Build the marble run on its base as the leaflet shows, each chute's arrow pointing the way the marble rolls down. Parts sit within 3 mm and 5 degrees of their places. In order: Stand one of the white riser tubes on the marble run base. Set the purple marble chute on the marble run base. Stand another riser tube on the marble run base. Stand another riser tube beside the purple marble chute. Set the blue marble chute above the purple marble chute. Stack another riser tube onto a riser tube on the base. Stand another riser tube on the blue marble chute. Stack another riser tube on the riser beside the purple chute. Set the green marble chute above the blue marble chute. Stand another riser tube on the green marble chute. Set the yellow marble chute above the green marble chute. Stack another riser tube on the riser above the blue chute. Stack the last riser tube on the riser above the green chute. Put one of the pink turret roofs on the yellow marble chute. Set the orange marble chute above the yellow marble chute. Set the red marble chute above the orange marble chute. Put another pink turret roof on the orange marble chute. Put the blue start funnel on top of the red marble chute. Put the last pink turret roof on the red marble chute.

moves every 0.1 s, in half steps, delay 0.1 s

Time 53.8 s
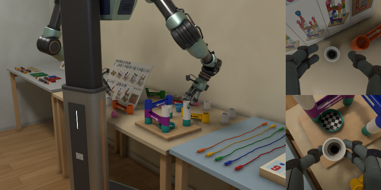C515 R553606604451587493485500599032t500476645i512524647m488525646e539517553 L440616708549587508515500401057t500538645i512463647m488464646e372535642

hold
hold
Rt500506499i500495499m500495499 L500516500500502500500t500495500i500505500m500505500
Rt500501500i500499500m500500501 L500534503
R500498500t500499500i500502500m500502500 L500550503t500495500i500505500m500505500
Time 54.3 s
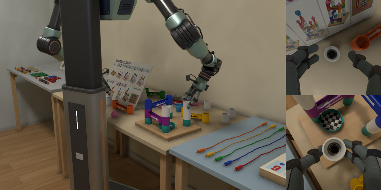C515 R553606604451587493485500599032t500475646i512525647m488525646e539517553 L440618708549587507514500401054t500536645i512465647m488465646e374535643

R500494500t500497500i500503500m500503500 L499556501t500495500i500505500m500505500
R497484500t500496500i500504500m500504500 L499550499t500495500i500505500m500505500
R499470501500502500500t500491500i500508500m500508500 L499534499t500495500i500505500m500505500
R504458502500508500500t500490500i500510500m500509500 Lt500495500i500505500m500505500
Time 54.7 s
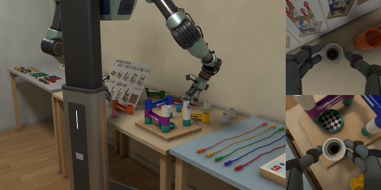C515 R553604605451587493485500599039t500472646i512528647m488529647e541514552 L440628709550587507514500401042t500530646i512471647m488471647e378537645

R513454505500514500500 L499504499t500495500i500505500m500505500
R527468513500530500500 Lt500495500i500505500m500505500
R540492522500546500500t500498500 Lt500499500i500501500m500501500
R554510531500564500500 Lt500495499i500504499m500503499
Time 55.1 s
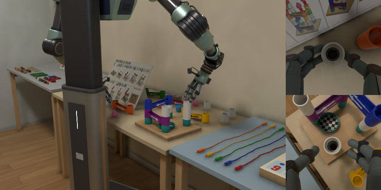C515 R557597607451587500501500600056t500463646i512537647m488536647e547507550 L440629709550587507514500401035t500526646i512474647m488475647e378537646

R566518537501576499500 L497500500t500490497i500507498m500506498
R571520540501582499500 Lt500487496i500510497m500509498
R573520539503582500500
R571520540503584500500 Lt500488496i500510497m500510497
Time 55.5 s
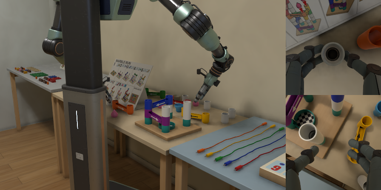C515 R571601615458587526552500585057t500462646i512537647m488537647e548508552 L440630709549587507514500401033t500525645i512475647m488476646e378537646

R573520541501584499500
R570520541500584500500
R568520543500584500500 Lm500509498
R568520543500584500500
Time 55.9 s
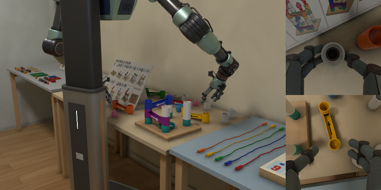C515 R587606624480587545591500541057t500462646i512537647m488537647e547512555 L440630709549587507514500401032t500525645i512475646m488476646e378537646

R570520544501584499500
R568520543501582499500
R565518543499582499500
R563518543499578499500
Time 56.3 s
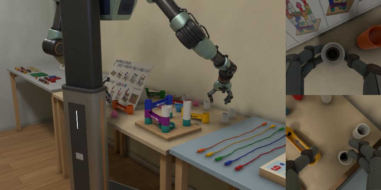C515 R602610633509587549598500483057t500462646i512537647m488537647e544519563 L440630709549587507514500401032t500525645i512475646m488476646e378537646

R561516541501574499500
R556516538501570499500
R550514535500564500500
R539510526500550500500
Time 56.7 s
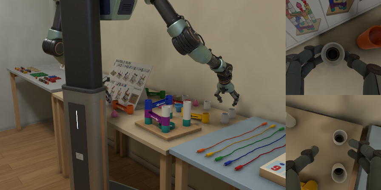C515 R615614641532586539577500436057t500462646i512537647m488537647e542527576 L440630709549587507514500401032t500525645i512475646m488476646e378537646

R526504516500532500500
R511502506499516499500
R501498501499506499500
hold
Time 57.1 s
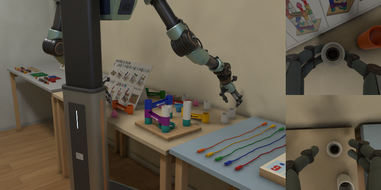C515 R621616644539587531562500422057t500462646i512537647m488537647e542528582 L440630709549587507514500401032t500525645i512475646m488476646e378537646

R499498499
hold
hold
R497508500t500504500i500496500m500496500 L500484500
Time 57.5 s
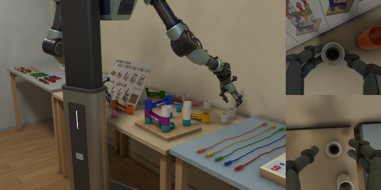C515 R621616644539587531562500422057t500462646i512537647m488537647e542528583 L440630709549587507514500401032t500525645i512475646m488476646e378537646

R499520499t500505500i500495500m500495500 L500462500500502500500
R499534499t500505500i500495500m500495500 L507430499500508500500
R500542500t500505500i500495500m500495500 L517404498500516500500
R497544500t500505500i500494500m500495500 L527386496500524500500
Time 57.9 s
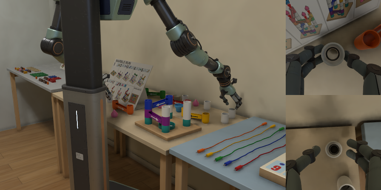C515 R621621644539587531562500422048t500467646i512533647m488532647e542529589 L441620709549587506511500401032t500525645i512475646m488476646e375536643

R497540500t500506500i500494500m500495500 L534374495500530500500
R499528499t500506500i500494500m500495500 L537378495499532499500
R499516499t500506500i500494500m500495500 L534386495499530499500
Rt500506500i500494500m500495500 L524412496499522499500
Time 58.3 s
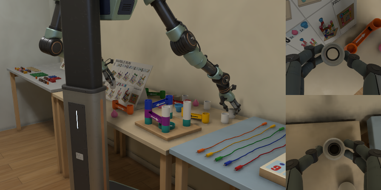C515 R621629645539586531562500422036t500473646i512526647m488527647e543529596 L449595708549587495490500401032t500525645i512475646m488476646e375537646

R497500497t500501500i500498500m500499500 L517438498500516500500
Rt500505498i500496499m500496499 L507470499
Rt500510497i500493498m500493498
Rt500514495i500490497m500490497
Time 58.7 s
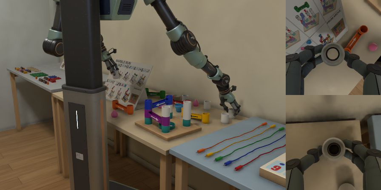C515 R621629644539586531562500422033t500474646i512524647m488526647e543529596 L452584707548587491481500402032t500525645i512475646m488476646e378538648

L499500499
Ri500490497m500490497 L499500499499502499500
R499490501 L499500501499508499500
R497480500 L500498506501514499500
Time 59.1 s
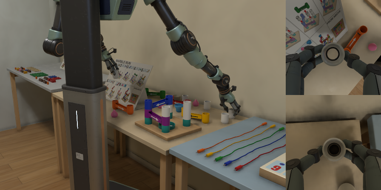C515 R621629644539587531562500422032t500476645i512524647m488525646e543529596 L452584707549587489480500402032t500525645i512475646m488476646e378538649

R491464503500496500500 L501498510501518499500
R481454507500488500500 L500498508500518500500
R457448519500472500500 L498498504
R431448529501458501500
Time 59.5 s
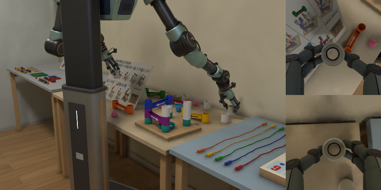C515 R618622646538587533566500425032t500476645i512524647m488525646e541530585 L452584709547587484468500405032t500525645i512475646m488476646e379538653

R408446540501444501500
R396446547501434499500
R391446551501428499500 L499500499
R391446554500428500500
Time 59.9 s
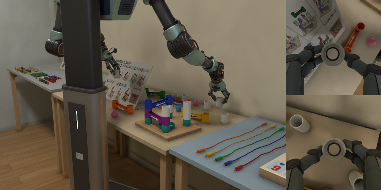C515 R599612654522587545591499458032t500476645i512524647m488525646e536529574 L452584709547587484468500405032t500525645i512475646m488476646e379538653

R390446555501428501500
R393448553501430501500
R393446553501430501500
R390444555501428501500
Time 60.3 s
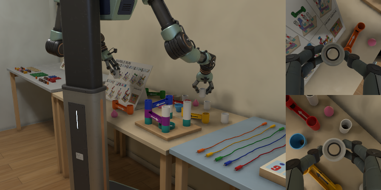C515 R576601665497587550600500507032t500476645i512524647m488525646e533531574 L452584709547587484468500405032t500525645i512475646m488476646e379539653

R390446555500428500500
R391446557500428500500
R395446555500430500500
R404452550501438501500
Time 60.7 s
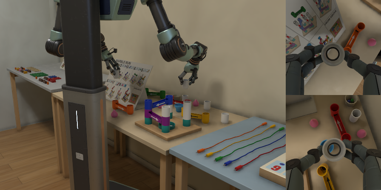C515 R554591677474587542584499554032t500476645i512524647m488525646e527536586 L452584709547587484468500405032t500525645i512475646m488476646e379539653

R423462538501452501500
R448474524499468501500
R476486509499484501500
R491494503
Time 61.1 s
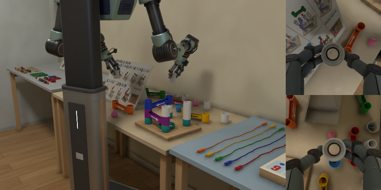C515 R539584684462587532564500577032t500476645i512524647m488525646e521538597 L452584709547587484468500405032t500525645i512475646m488476646e379538653

hold
R499498499500500500500
R499498499
hold
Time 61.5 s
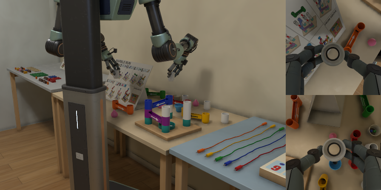C515 R539584684461587531563500578032t500476645i512524647m488525646e521538597 L452584709547587484468500405032t500525645i512475646m488476646e379538653

hold
hold
L500500497
hold
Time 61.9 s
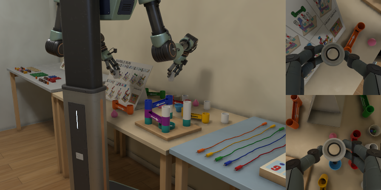C515 R539584684461587531563500578032t500476645i512524647m488525646e521538597 L452584709547587484468500405032t500525645i512475646m488476646e379539653

hold
hold
B497499496
B488497484
B474494466
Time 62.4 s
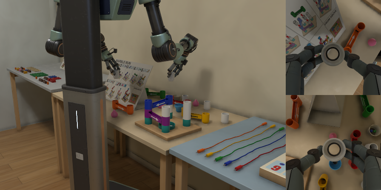C515 R539584683461587531563500577032t500476645i512524647m488525646e520538594 L453585709547587483467500405032t500525645i512475646m488476646e380538652

B461491449
B452489438
R498496487 B447489431
B446489430
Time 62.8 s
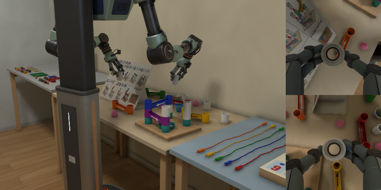C515 R543584651466587537574500567032t500476645i512524647m488525646e510538564 L461584689544587477454500411032t500525645i512475646m488476646e380538644

B450490435
B460491446
B472494462
B487497481
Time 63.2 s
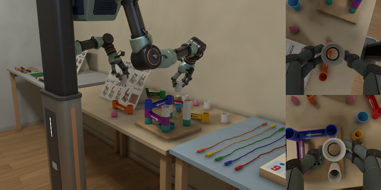C515 R541584614473586543585500553032t500476645i512524647m488525646e495538537 L467584666540587470439500421032t500525645i512475646m488476646e381539637

L503502508498500499500 B496498489
B498493481
B494486464
B490480448
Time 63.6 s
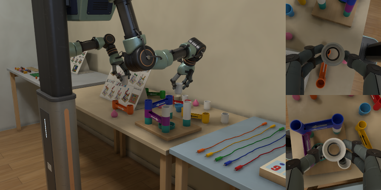C515 R542584606476587543587500548032t500476645i512524647m488525646e493538530 L471585662538586467435500424032t500525645i512475646m488476646e384538636

B486476435
B485475431
B485475431
B487478439
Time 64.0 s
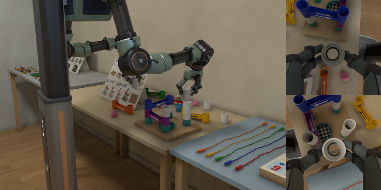C515 R547584571484586548595500532032t500476645i512524647m488525646e484538506 L487584639532586461422500437032t500525645i512475646m488476646e397538631

B489482448
B493488464
B497494482
hold
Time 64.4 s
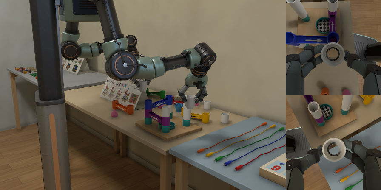C515 R546584547490586550598500519032t500476645i512524647m488525646e476538493 L496584623526586457415500448032t500525645i512475646m488476646e404538628

hold
L505504494 B500500500
L512510479
L522516460502500500500
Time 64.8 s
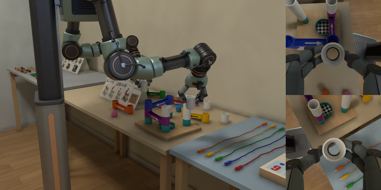C515 R546584548490587549598500519032t500476645i512524647m488525646e476538493 L497585622526586457414500448032t500525645i512475646m488476646e406539624

L527522455
L522528466502500500500
L512530483502500500500
L502526496
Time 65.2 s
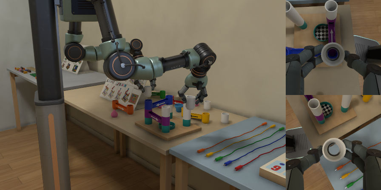C515 R546584547490586549598500519032t500476645i512524647m488525646e476538493 L502590614525587458414500448032t500525645i512475646m488476646e412540614

L498520500
L496514502
L496512500
L498508500
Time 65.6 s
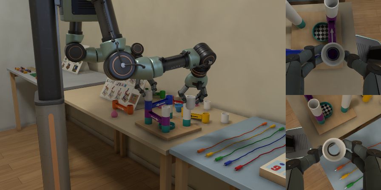C515 R546584547491587549598500519032t500476645i512524647m488525646e476538493 L502595614525587458414500449032t500525645i512475646m488476646e412540613

hold
hold
hold
R494498499500508500500 Lt500494498i500505499m500505498
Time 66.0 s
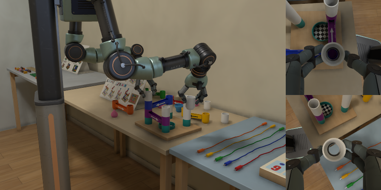C515 R546584547491587549598500519032t500476645i512524647m488525646e476538493 L502595614526587458414500448032t500525645i512475646m488476646e412540613

R490498499500514500500 L498498500t500499500i500500501m500500501
R486498499500518500500 Lt500501500i500498500m500498500
R488498499500516498500 L498494500t500502500i500497500m500497500
R492498499500510500500 L498484502t500504500i500496500m500496500
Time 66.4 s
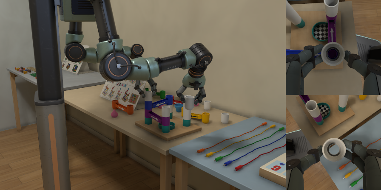C515 R544584547496587550600500508032t500476645i512524647m488525646e472539491 L502595614525587458414500448036t500527646i512473647m488474647e412540613

L498472502t500508500i500493500m500492500
L497462508502500502500t500509500i500492500m500491500
L496462518501498506500
L492480539503496512500
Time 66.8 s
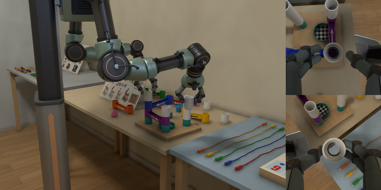C515 R544584547497587550600500506032t500476645i512524647m488525646e471539491 L502588616524588459415499448053t500535645i512466647m488466647e412540615

L488506557504494517500
L487532563506494519500i500499500
L490546559506494517500
Rt500512497i500489496 L492550535503496510500
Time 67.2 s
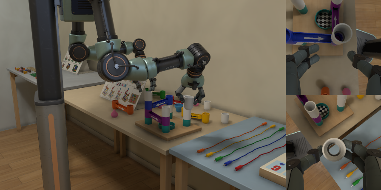C515 R544584547497587550600500506032t500476645i512524647m488525646e471539491 L500594628515592463418491444055t500537645i512465647m488464647e415540626

L496544516502498504500
L498526502
hold
L498498500
